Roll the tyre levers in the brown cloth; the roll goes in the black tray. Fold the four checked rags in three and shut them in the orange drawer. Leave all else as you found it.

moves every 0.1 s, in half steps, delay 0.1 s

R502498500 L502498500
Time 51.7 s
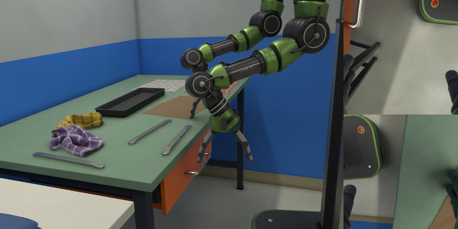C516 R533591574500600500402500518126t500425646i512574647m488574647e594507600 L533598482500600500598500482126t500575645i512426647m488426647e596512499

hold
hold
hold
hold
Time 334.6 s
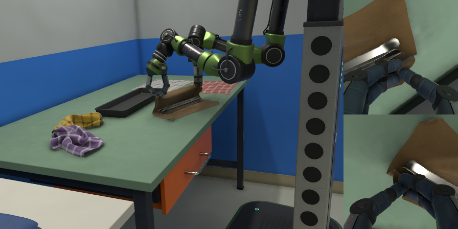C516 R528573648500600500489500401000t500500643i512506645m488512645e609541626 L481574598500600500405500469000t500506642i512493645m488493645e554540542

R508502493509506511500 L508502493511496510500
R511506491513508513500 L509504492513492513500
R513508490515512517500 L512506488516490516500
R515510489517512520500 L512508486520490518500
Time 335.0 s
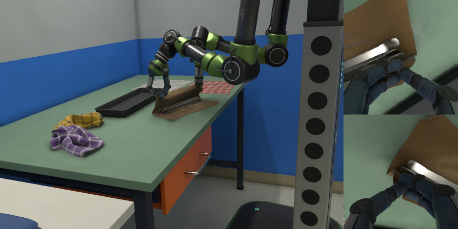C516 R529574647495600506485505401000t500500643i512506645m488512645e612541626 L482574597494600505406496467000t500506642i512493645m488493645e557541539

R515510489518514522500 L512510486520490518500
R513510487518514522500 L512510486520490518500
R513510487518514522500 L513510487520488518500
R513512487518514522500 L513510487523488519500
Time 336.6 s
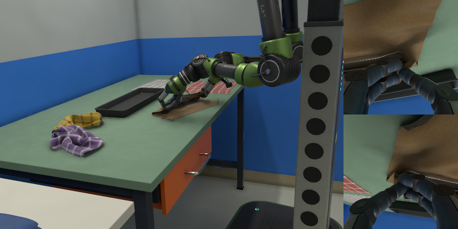C516 R535584641455578544453521414000t500500643i512506645m488513646e633541630 L488584591455578544419486443000t500506642i512493645m488492646e581538510

R508508498504504507500 L506508494508496505500
L502504496504498502500
hold
hold
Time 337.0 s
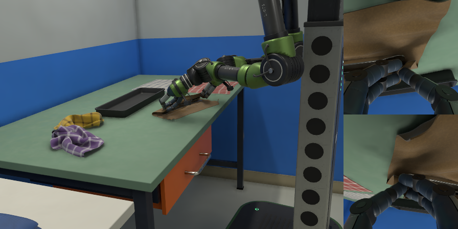C516 R536586641452574547450521416000t500500643i512506645m488513646e634541631 L489585590452574547421486441000t500506642i512493645m488492646e582537507

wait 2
R502500499500500500500 L502500496
R503502498
R505502497 L503502494
R507504496 L503504494
R509504495501500502500 L507506491501500502500
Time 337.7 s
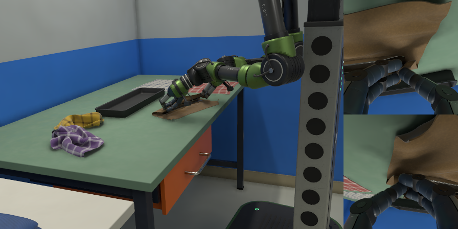C516 R536586640452574547450521416000t500500643i512506645m488513646e634541631 L489586590452574547421486441000t500506642i512493645m488492646e582537507

R508506493 L507506491
R508506493 L508506490
R509506495 L508504493
R507504496500502500500 L506504494
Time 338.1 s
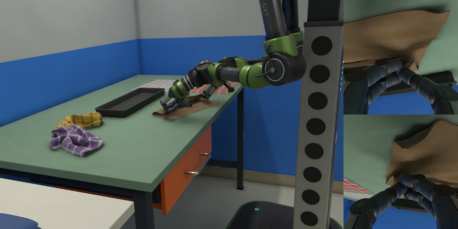C516 R537587639451573547450521416000t500500643i512506645m488513646e634540631 L490587589451573547421486441000t500506642i512493645m488492646e583537506

R505504497
R503502498 L502502496
hold
hold
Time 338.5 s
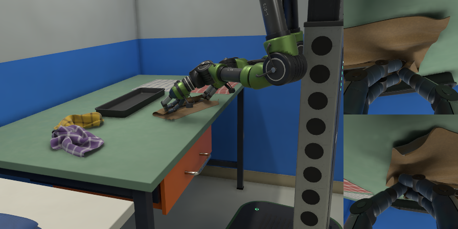C516 R538587639451573548450521416000t500500643i512506645m488513646e634540632 L490587589451573548421486441000t500506642i512493645m488492646e584536505

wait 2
R504500500t500507496i500493497m500492497 L501500497501498502500t500494497i500507497m500508496
R506500499t500496499i500501499m500498499 L503500494t500503500i500499499m500500499
R511500496t500483502i500511501m500505501 L505500488t500512502i500490501m500491500
R517498493t500481502i500514501m500507501 L507500484t500515503i500487501m500489501
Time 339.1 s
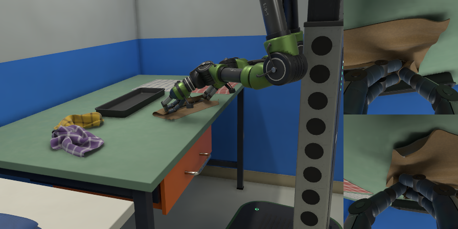C516 R538588639451573548449521416000t500498643i512507645m488513646e635540632 L491587588451573548421486440000t500508643i512492645m488490646e584536505

R519496489499500498500t500483502m500507501 L510496482497500499500i500489502
R521496488498500497500t500492501 L512496481496500498500
R516496491 L510496485
hold
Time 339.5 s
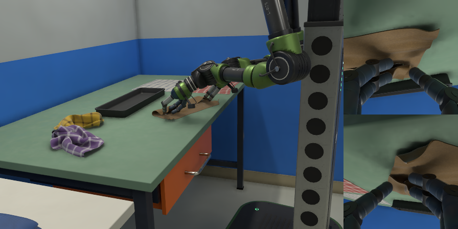C516 R541587637452574547450521416023t500479646i512520647m488520647e636540633 L492587585451574547421485440023t500521645i512480647m488480647e586535502

L502498496
hold
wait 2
R504496500499498498500t500494500i500506500m500506500 L502496499497502499500t500506500i500494500m500494500
R506494499500496496500 L502494496495504499500
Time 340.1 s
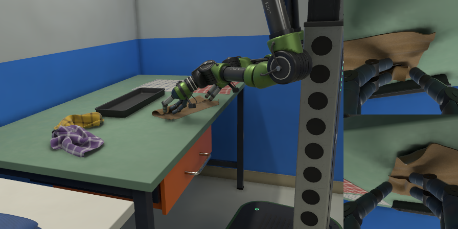C516 R542587637452574547450521416024t500479646i512520647m488520647e636540633 L493587585451574546421485440024t500521645i512480647m488480647e586535502

R511488498498494489500 L504486491489508497500
R515480498496490486500 L504480486485512497500
R519474501495486480500 L501474481477518497500
R523470503494480474500 L500472479474522495500
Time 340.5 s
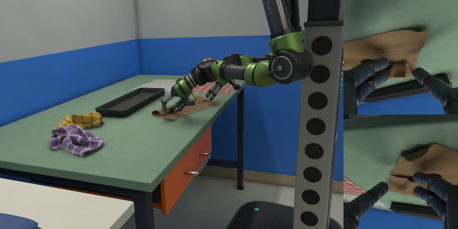C516 R543585636455578544455523414035t500473646i512526647m488526647e637540634 L493585583455578544418483445035t500527645i512475647m488474647e587535502

R519472509492478470500 L493472481470524492500
R515474514491476468500 L489474485469524490500
R511478519491474468500 L482476490468526489500
R511480519491472468500 L481478491468528489500
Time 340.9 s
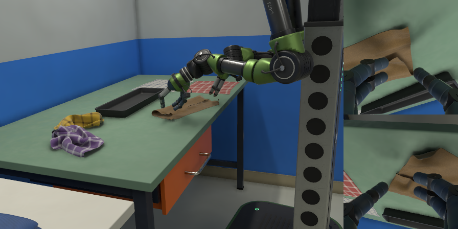C516 R546581638464586535470525408036t500473646i512526647m488526647e641539634 L492581580464586536411479460035t500527645i512474647m488474647e588535505

R509480520489472469500 L481480491468528489500
R509480520487472470500 L481480491470528488500
R509480520487472470500 L481480491470528485500
R509480520487470473500 L481480491472530484500
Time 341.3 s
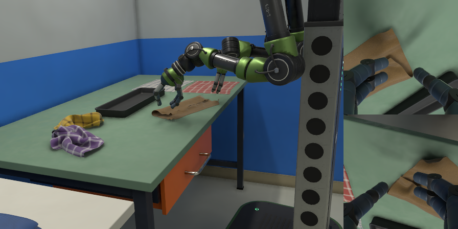C516 R548578641475594524489522403036t500473646i512526647m488526647e643539632 L489578578475594524405480478036t500527645i512474647m488474647e585538511

R509480520487470473500 L481480491472530484500
R509482520486472476500 L482480490475530485500
R507484517485474479500 L484482493477526485500
R508486514487478482500 L487486494483522487500
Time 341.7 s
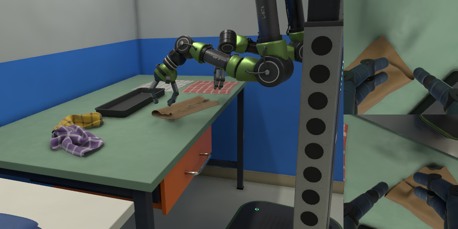C516 R550575644488599512510513401036t500473646i512526647m488526647e642539627 L486575576488599512401488499036t500527645i512474647m488474647e578540520

R506490510490484487500 L490490494487516489500
R504492507495490491500 L494492494491510493500
hold
hold
